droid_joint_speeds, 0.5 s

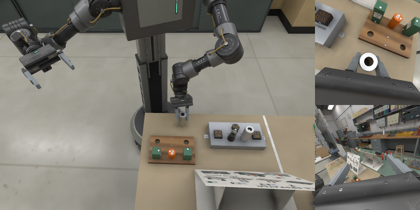R joints -11 55 61 130 -64 8 -93, 442 -468 518, 89 44 -12, 44 -90 -1, 110. L joints 74 -5 -126 99 -60 -59 3, 465 2 68, 60 -11 -79, -19 -98 0, 41. Torso joints 919. Camera 1013 -280 967, -60 16 -79, 30 95 -4

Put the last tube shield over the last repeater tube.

[0.00, -0.01, 0.00, 0.00, 0.00, 0.00, -0.01, 0.00, 0.42, -0.01, 0.03, 0.23, -0.45, 0.39, 0.82, 0.72, 0.003]
